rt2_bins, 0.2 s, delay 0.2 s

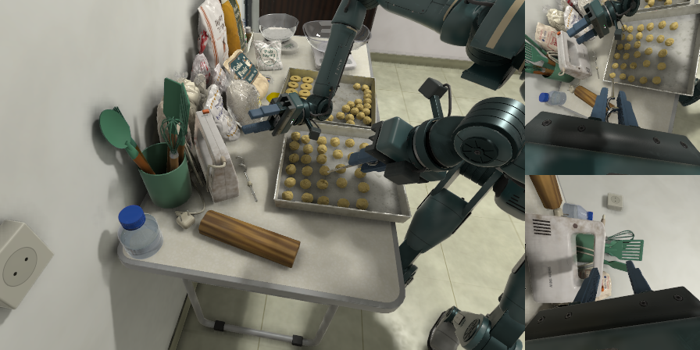R 382 -549 880, 97 -20 15, -6 38 92, 48. L 380 -263 953, -9 -65 -75, -56 66 -51, 18. Camera 771 -107 1323, -48 -49 -73, -73 69 1

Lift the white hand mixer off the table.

0 130 119 124 153 129 119 144 128 128 128 128 128 128 255
